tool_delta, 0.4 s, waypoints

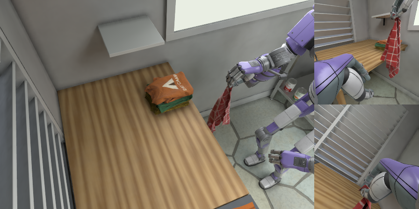R 312 733 692, -60 78 -17, -75 -63 -21, 0, tips 17 39 123, 21 52 124, 4 45 125, -12 47 121. L 504 912 457, -10 84 54, 98 18 -9, 24, tips 15 -28 125, 21 -66 125, 4 -66 125, -12 -66 122. Base. Camera 1823, 0 78 62, 100 0 0

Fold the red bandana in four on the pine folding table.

R507560446482503497500t500512496i499492497m500497498r500500500 L507486477505510492501t500501500i500499500m500500500 B500500500
